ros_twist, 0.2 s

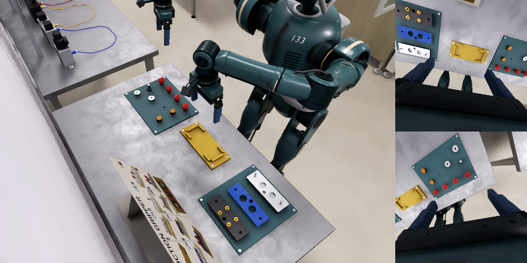R 391 -396 298, 10 0 -99, -28 -96 -3, 110. L 501 51 314, 0 0 -100, 0 -100 0, 110. Base. Camera 911 584 1035, -36 -51 -78, -82 58 0

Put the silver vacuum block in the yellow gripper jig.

right_twist: {linear: {x: -0.019, y: -0.198, z: -0.062}, angular: {x: 0.14, y: -0.11, z: -0.56}}
right_gripper: {position: 0.110}
left_twist: {linear: {x: 0.000, y: 0.000, z: 0.000}, angular: {x: 0.00, y: 0.00, z: 0.00}}
left_gripper: {position: 0.110}
cmd_vel: {linear: {x: 0.000, y: 0.000}, angular: {z: 0.00}}
